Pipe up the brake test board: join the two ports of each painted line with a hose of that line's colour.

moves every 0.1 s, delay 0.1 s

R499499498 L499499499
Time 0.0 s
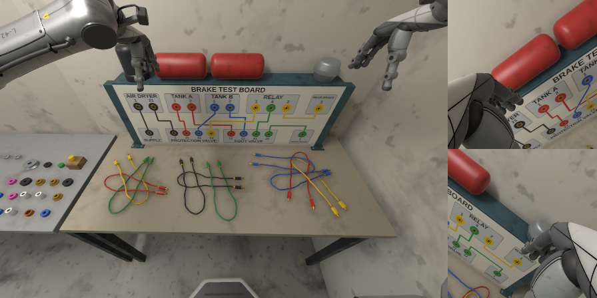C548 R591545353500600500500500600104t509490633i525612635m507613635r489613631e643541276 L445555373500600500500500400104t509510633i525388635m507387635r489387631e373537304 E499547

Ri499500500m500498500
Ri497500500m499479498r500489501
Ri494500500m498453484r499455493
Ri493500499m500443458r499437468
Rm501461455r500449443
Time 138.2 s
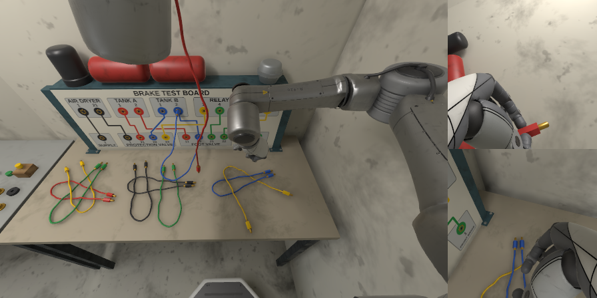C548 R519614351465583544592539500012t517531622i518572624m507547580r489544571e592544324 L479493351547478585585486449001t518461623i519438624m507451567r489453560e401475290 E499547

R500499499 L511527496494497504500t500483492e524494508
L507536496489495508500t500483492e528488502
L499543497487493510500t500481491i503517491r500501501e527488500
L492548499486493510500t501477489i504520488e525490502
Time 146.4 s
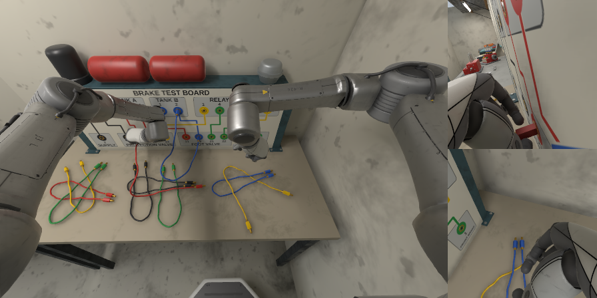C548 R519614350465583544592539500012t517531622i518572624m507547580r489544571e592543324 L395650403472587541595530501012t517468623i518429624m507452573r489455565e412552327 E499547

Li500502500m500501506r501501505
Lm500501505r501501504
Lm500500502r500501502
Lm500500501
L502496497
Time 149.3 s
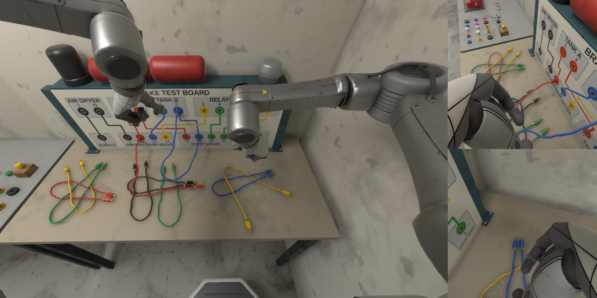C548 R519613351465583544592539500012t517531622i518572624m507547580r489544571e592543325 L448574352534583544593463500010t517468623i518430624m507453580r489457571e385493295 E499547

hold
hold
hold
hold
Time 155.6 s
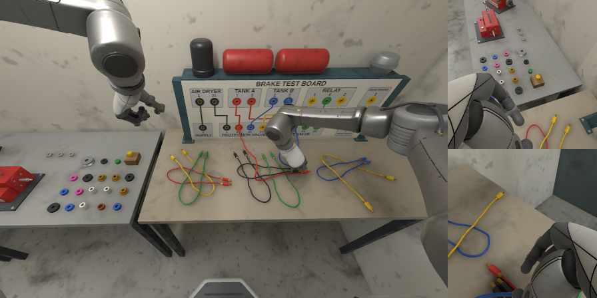C548 R583647364535582546540531414012t517531622i518572624m507547580r489544571e608563315 L449573351535583544592461500010t517468623i518430624m507453580r489457571e384493294 E499547

R521529505500519498500
R516529504500518498500
R509526503500512499500
R505521501i500499500
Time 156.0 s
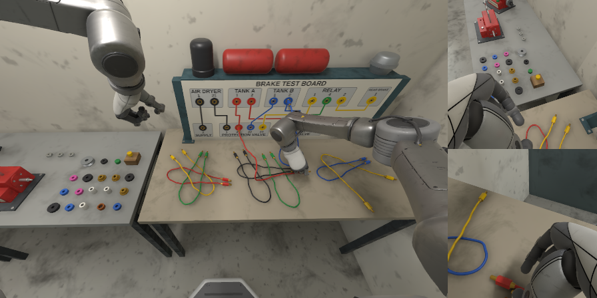C548 R591658366547581535519529406012t517531622i518572624m507547580r489544571e604570315 L449573351535583544592461500010t517468623i518430624m507453580r489457571e384493294 E499547

R502511499501501500500
hold
hold
R500499499
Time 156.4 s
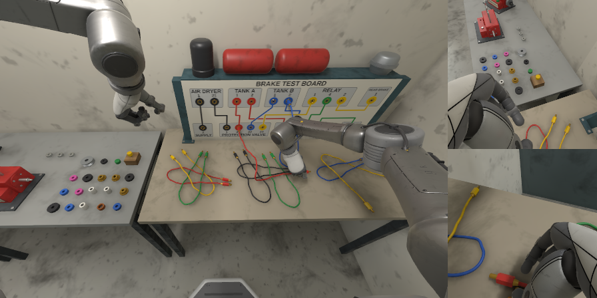C548 R592664366549581533515530406012t517531622i518571624m507547580r489544571e602575315 L449573351535583544592461500010t517468623i518430624m507453580r489457571e384493294 E499547

hold
R501500499
R508505500500501499500
R515510501500502498500
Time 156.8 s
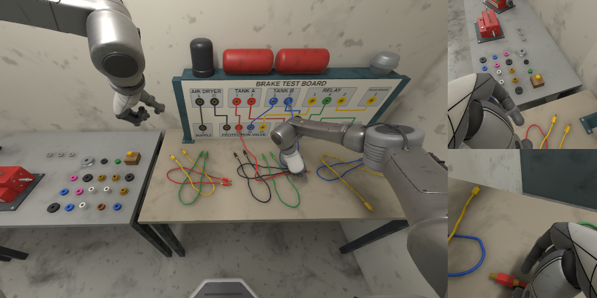C548 R594665367549580533515530406011t517531622i518571624m507547580r489544571e602575315 L449573351535583544592461500010t517468623i518430624m507453580r489457571e385493294 E499547

R515514501500501498500
R511514500
R505513499
R501509499
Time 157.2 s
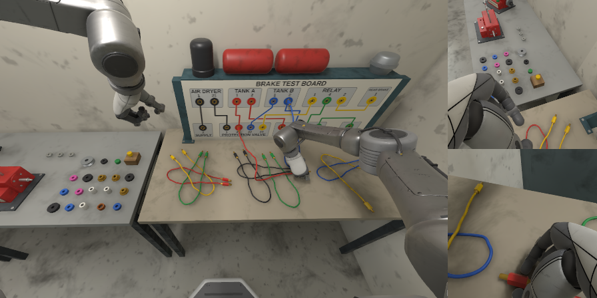C548 R598671367551580532514529405011t517531622i518571624m507547580r489544571e600578315 L449573351535583544592461500010t517468623i518430624m507453580r489457571e384493294 E499547

R500504499
R500502499
Ri499501501
Rt500501500i499500501
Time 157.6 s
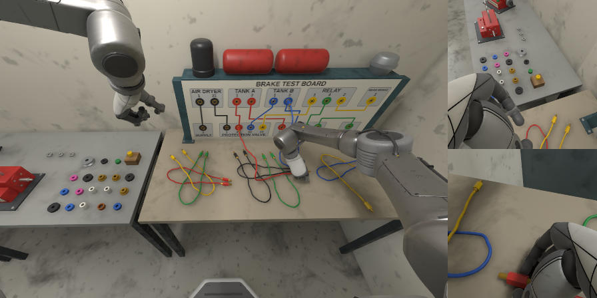C548 R599672367551580532515529405010t517531622i519569623m507547580r489544571e600579315 L449573351535583544592461500010t517468623i518430624m507453580r489457571e385493294 E499547

Rt501504500i500497501
hold
R500501500t501504500i500497501
Rt501504500i500497501
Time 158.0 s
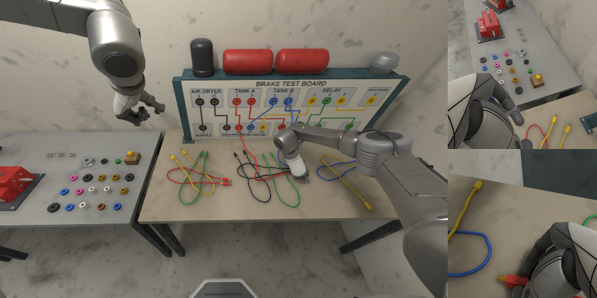C548 R599672367551580532515529405005t517535622i519565623m507547580r489544571e599579315 L449573351535583544592461500010t517468623i518430624m507453580r489457571e385493294 E499547

Rt501504500i499501501
Rt500506498i500495498m500500499r500500499
Rt501513495i502488494m500500497r500500497
Rt502519492i504482490m500500496r500500497
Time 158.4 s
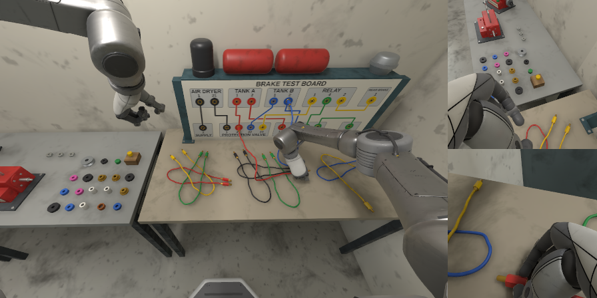C548 R599672367551580532515529405002t517537622i519563623m507547579r489544571e599580315 L449573351535583544592461500010t517468623i518430624m507453580r489457571e385493294 E499547

R500496499t501519492r500500497
R500491499t502521491i504483491m500500497r500500497
R500484499t501516494i502488495m500500497r500500497
R500480499t500510496i501493498m500500497r500500497
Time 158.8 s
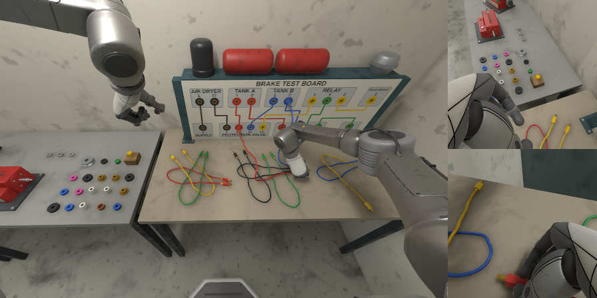C548 R599670367551580533515529406001t517537622i519562622m507547574r489544566e601577315 L449573351535583544592461500010t517468623i518430624m507453580r489457571e384493294 E499547

R500477499t500509497i501494498m500500497r500501497
R500477499t500509496i501493497m500500497r500501497
R499484499t500509497m500500497r500501497
Rt500510497i501492497m500500497
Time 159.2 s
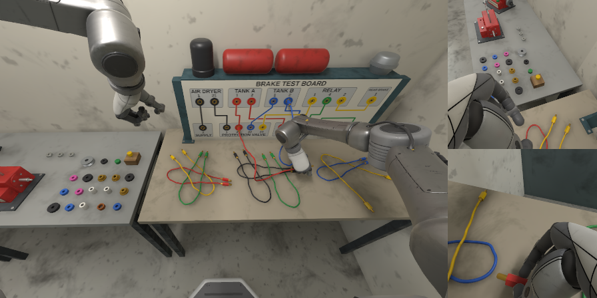C548 R598662367551580533515530406001t517537622i519562623m507547571r489545562e604573315 L449573351535583544592461500010t517468623i518430624m507453580r489457571e384493294 E499547

Rt500510497m500501498r500501498
Rt500510497m500501498r500502499
Rt500510496m500501499
Rt500509496
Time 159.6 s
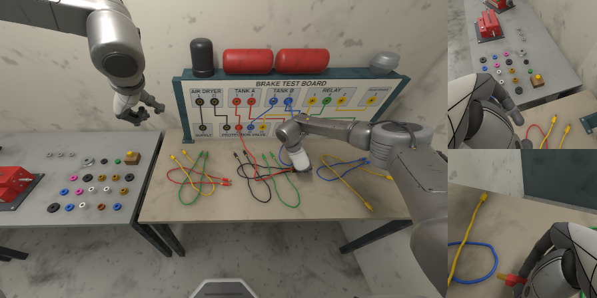C548 R598661367551580533515529406001t517538623i519562623m507548568r489547560e604572315 L449573351535583544592461500010t517468623i518430624m507453580r489457571e384493294 E499547

Rt500509496
R500497498t500509496
R500489495t500509496
R499477491t500509496
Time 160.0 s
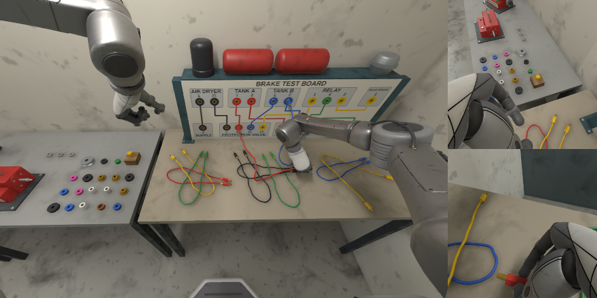C548 R599660367551580533515529406002t518538622i519562623m507548568r489547560e605571314 L449573351535583544592461500010t517468623i518430624m507453580r489457571e384493294 E499547

R495463486t500509496
R491453483500499500500t500510496i502491496
R486450483500494501500t500512495i502489494
R482451484501488501500t501515494i503487493
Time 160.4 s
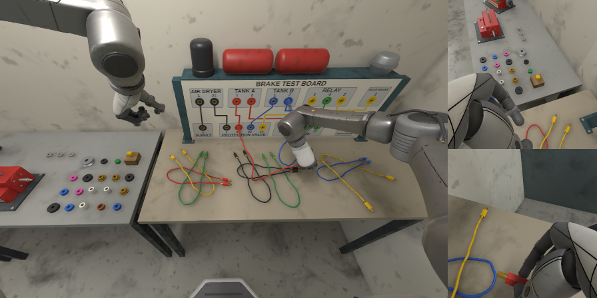C548 R595643361549580535518530406001t518538622i519562623m507548568r489547560e613560312 L449573351535583544592461500010t517468623i518430624m507453580r489457571e384493294 E499547

R478455486501483501500t501517493i503485492
R474458489501482502500t501519492i503484491
R470462492500481502500t501520491i502482490
R468465495500481502500t501520491e491469507 Le500501502
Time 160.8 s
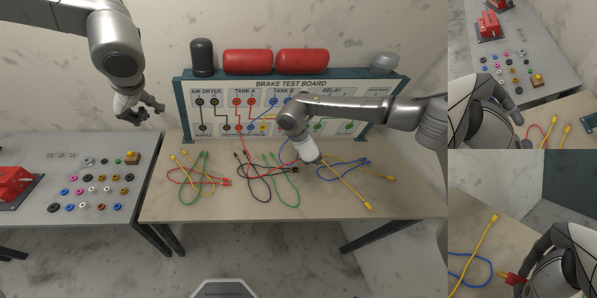C548 R584626357536580548540533414001t518538622i520562623m507548568r489547560e616549311 L449573351535583544592461500010t517468623i518430624m507453580r489457571e384493294 E499547

R465469498500481502500t501520491e487469509
R463472501500482502500t502520491
R461475504500481502500t501520491
R460477507501481503500t501520491
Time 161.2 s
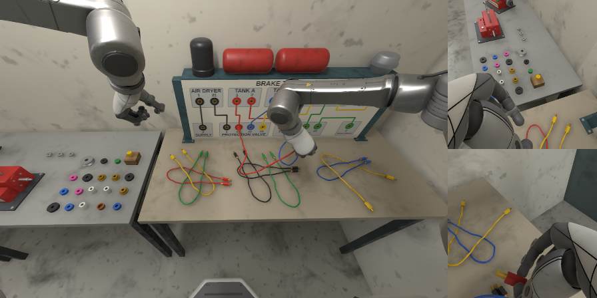C548 R569614358520580556561535429000t518538622i521562623m507548568r489547560e611539314 L449573351535583544592461500010t517468623i518430624m507453580r489457571e385493294 E499547

R459481510500481503500t501520491
R460484513500481503500t501520491
R460486516500481503500t502520491
R460488519500481502500t502520491
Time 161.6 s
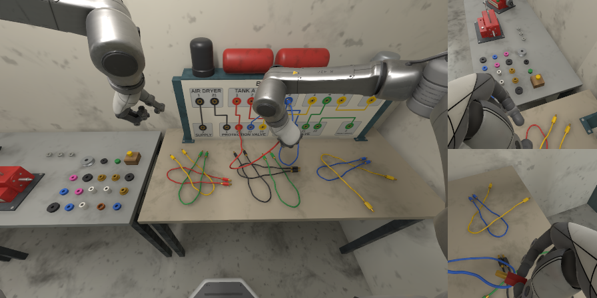C548 R551607365501581559576537447000t518538622i521562623m507548568r489547560e603535319 L449573351535583544592461500010t517468623i518430624m507453580r489457571e385493294 E499547

R461491522500481502500t502520491
R462493525500481503500t502520491
R465496529500481503500t502520491
R467498532500481503500t502520491
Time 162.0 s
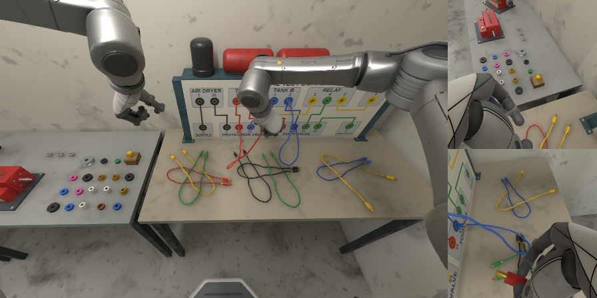C548 R535605375483581556587539469000t518539622i521562623m507548568r489547560e594534323 L449573351535583544592461500010t517468623i518430624m507453580r489457571e385493294 E499547

R470500536500481503500t502520491
R473501539500481503500t502520491
R477504543499481503500t502520491
R481506546500483502500t502520491
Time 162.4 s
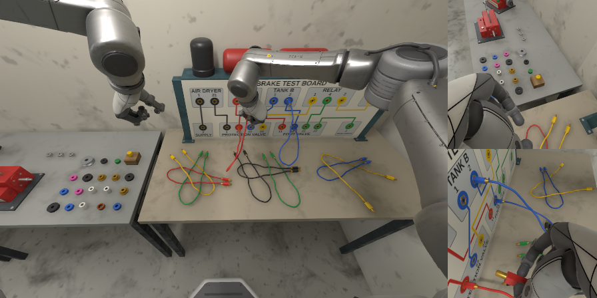C548 R523605389468581549590542490000t518539622i521562623m507548568r489547560e588536326 L449573351535583544592461500010t517468623i518430624m507453580r489457571e385493294 E499547

R486507549500490502500t502520491
R489508549501496501500t503520491
R494507540
R499506528
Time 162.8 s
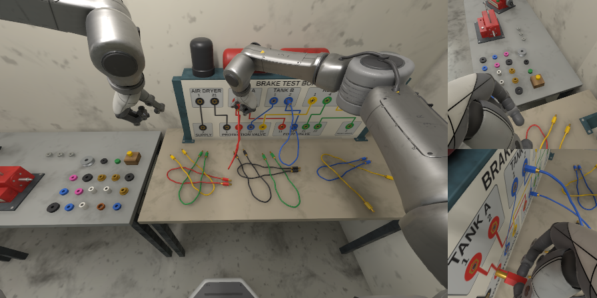C548 R517609409461581543590543501000t518539622i521562623m507548568r489547560e576541329 L449573351535583544592461500010t517468623i518430624m507453580r489457571e385493294 E499547

R502503514
hold
R503499499t503518492i501484491
Rt502512495i499489495m500501499
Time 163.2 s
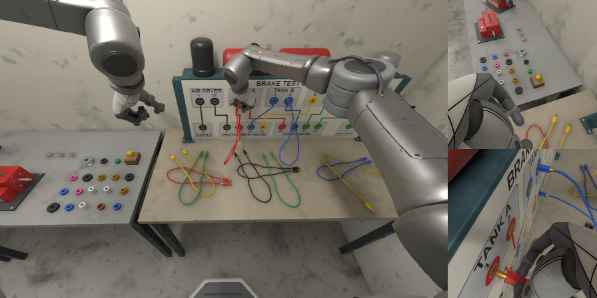C548 R517610415461581544590543501000t518539622i521562623m507548568r489547560e570543330 L449573351535583544592461500010t517468623i518430624m507453580r489457571e385493293 E499547

Rt502509497i500493497
Rt502509496
hold
Rm500500501
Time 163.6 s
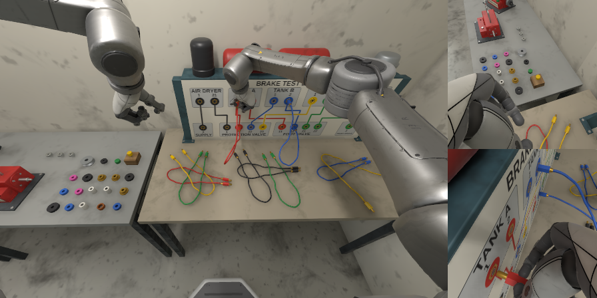C548 R517610415461581544590543501001t518538622i519562623m507549567r489547560e571543330 L449573351535583544592461500010t517468623i518430624m507453580r489457571e385493293 E499547

hold
R501499499497499500500
R501499501492497500500
R501498502491497500500
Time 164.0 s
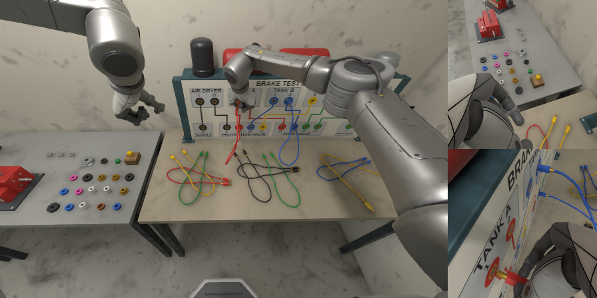C548 R517610415460583539590543501001t518538622i519562623m507549568r489547560e569544330 L449573351535583544592461500010t517468623i518430624m507453580r489457571e385493294 E499547

R501498502
R501499501
R501499501
R501499502
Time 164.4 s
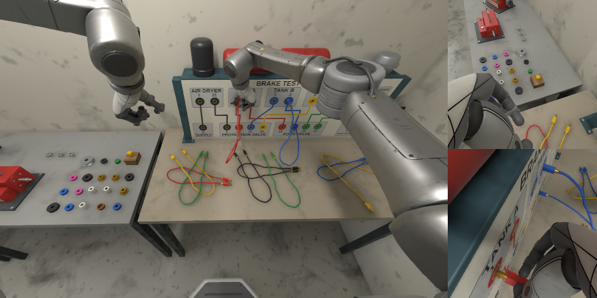C548 R517610416459585535590543500001t518538622i519562623m507549568r489547560e567544330 L449573351535583544592461500010t517468623i518430624m507453580r489457571e385493293 E499547

R501498502
R500499502
R501499503
R501499502
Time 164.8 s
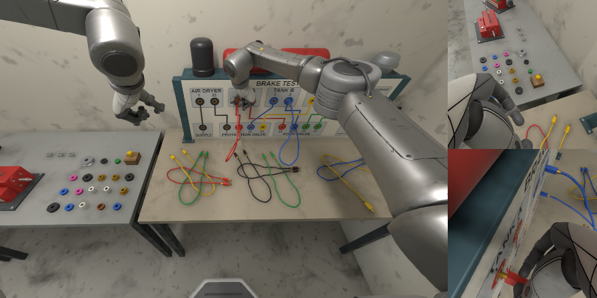C548 R517610418459585535590543500001t518538622i519562623m507549568r489547560e565545331 L449573351535583544592461500010t517468623i518430624m507453580r489457571e385493294 E499547

Rt502511496i502490495
Rt502513495i502488494
Rt502515494i502486493
Rt502518492i503483491
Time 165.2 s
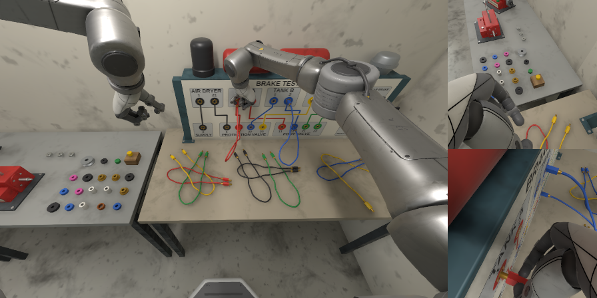C548 R517610418459584535590543500001t518538622i519562623m507549568r489547560e564545331 L449573351535583544592461500010t517468623i518430624m507453580r489457571e385493294 E499547

R501499501503501500500t504528485i506475483m500499501
R501499502507503500500t505532482i506470478m500499500
R500497505507503501500t505534481i504468476
R501497509504502500500t505534481
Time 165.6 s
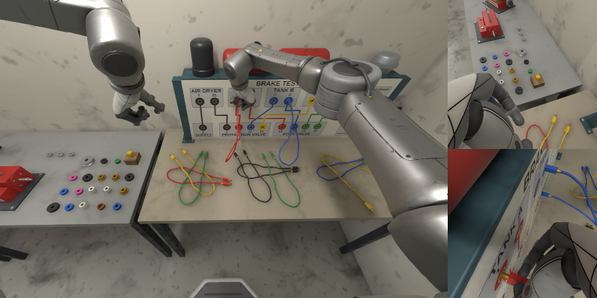C548 R517610419460582541590543500000t518539622i519562623m507548568r489547560e566545331 L449573351535583544592461500010t517468623i518430624m507453580r489457571e385493294 E499547

R501498512t505534480
R502497514t505533480
R502498514t505533480
R502499511t505533480
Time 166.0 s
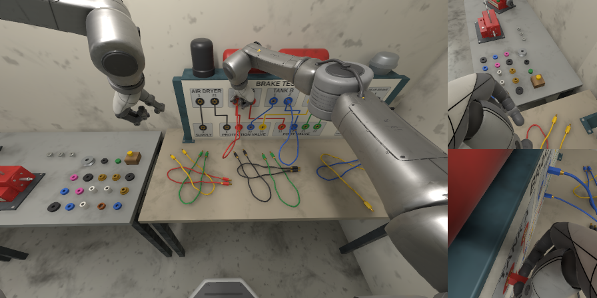C548 R517610423461582541590543500000t518540622i519563623m507548568r489547560e562546332 L449573352535583544592461500010t517468623i518430624m507453580r489457571e385493295 E499547

R502499506t505533480
R502499501t504532482i507469478
R502499498t501516493i503483491
Rt500500499i500499500
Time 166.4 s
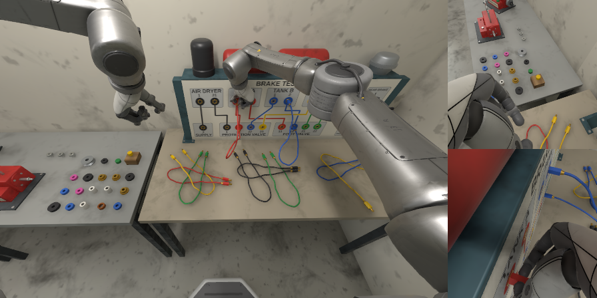C548 R517610422461582542590543500000t518539622i519563624m507548568r489547560e563545331 L449573352535583544592461500010t517468623i518430624m507453580r489457571e385493294 E499547

Rt500499500i500501500
hold
Rt500499500i499501500
Ri499502500
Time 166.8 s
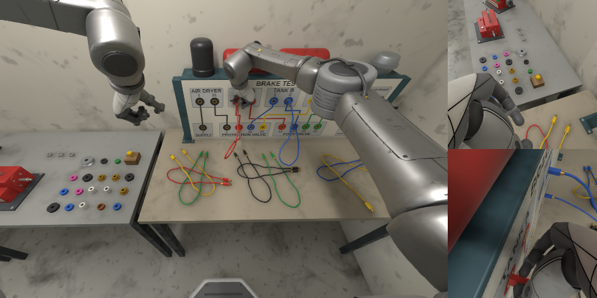C548 R517610422461582542590543500002t518538622i519564624m507548568r489547560e563545331 L449573351535583544592461500010t517468623i518430624m507453580r489457571e385493294 E499547

Rt499494500i499506500m500500501r500499501
Rt499494500i499507500m500499506r500498505
Ri499504500m500498508r500497507
Rt500499500i500499500m500499508r500498507
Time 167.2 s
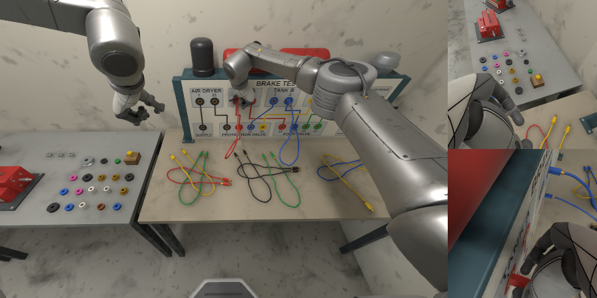C548 R517610422461582542590543500010t517532622i518570624m507547572r489545564e563545331 L449573351535583544592461500010t517468623i518430624m507453580r489457571e385493293 E499547

Ri500498500m500500506r500499505
Ri500499500r500500504
hold
Rm500500501
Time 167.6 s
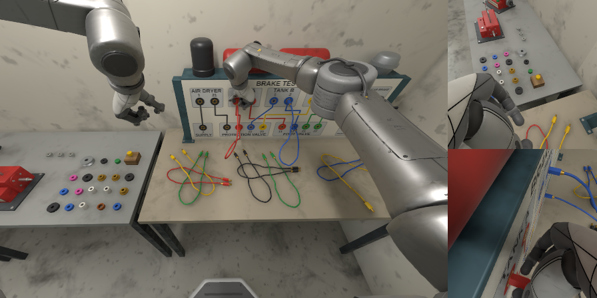C548 R517610422461582542590543500010t517532622i518570624m507547579r489544571e563545331 L449573351535583544592461500010t517468623i518430624m507453580r489457571e385493293 E499547

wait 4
R502498497
hold
R501499498
hold
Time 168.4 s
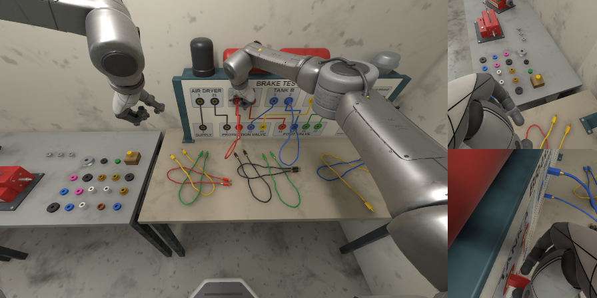C548 R517610421461582542590543500010t517532622i518570624m507546579r489544571e564545331 L449573351535583544592461500010t517468623i518430624m507453580r489457571e385493294 E499547

R502497497t500499500i500501500
R506489491
R510484483
R511489466501499498500
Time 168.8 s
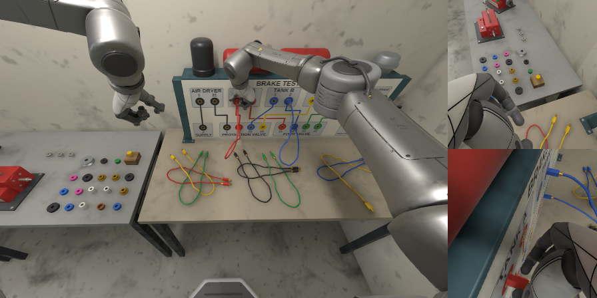C548 R518607419461582543590543500011t516531622i518570624m507546580r489544571e569542330 L449573351535583544592461500010t517468623i518430624m507453580r489457571e385493293 E499547

R512500453501498496500
R516512449501498493500
R521521453501497491500
R526529460502497490500
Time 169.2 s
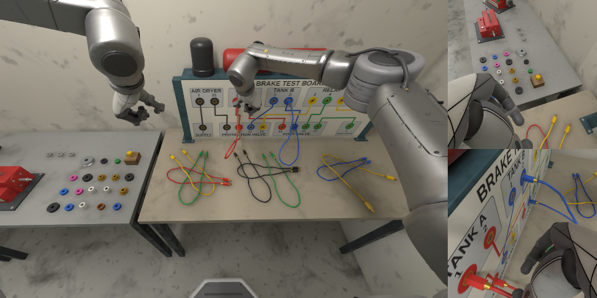C548 R523608404465583544592538503011t516531622i518571624m507547580r489544571e580539328 L449573351535583544592461500010t517468623i518430624m507453580r489457571e384493294 E499547

R530535467502497490500
R533539473502497491500
R533541478502497491500
R531543483502497491500
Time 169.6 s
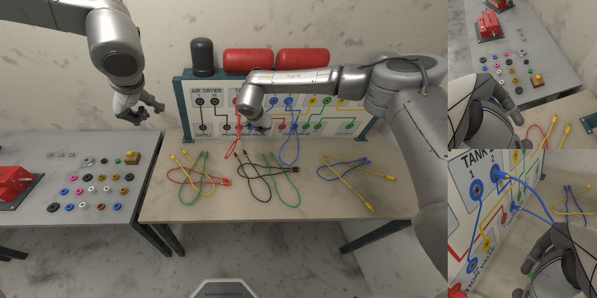C548 R535622390474585545596525508011t516531622i518571624m507547580r489544571e590541325 L449573351535583544592461500010t517468623i518430624m507453580r489457571e385493294 E499547

R530546486503497491500
R528547489503498492500
R525548491504497492500
R522551494504497491500
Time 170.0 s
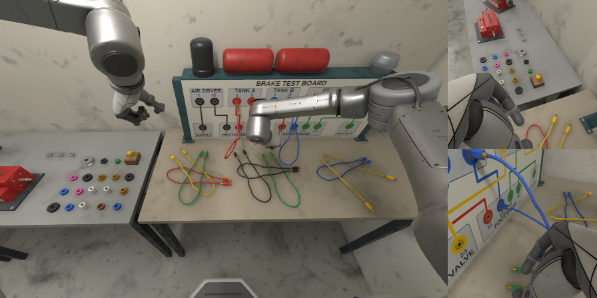C548 R547641385483586548598513513011t516531622i518571624m507547580r489544571e594550324 L449573351535583544592461500010t517468623i518430624m507453580r489457571e384493294 E499547

R517551495504497491500
R510541497
R504528498502500497500
R502513499501500499500
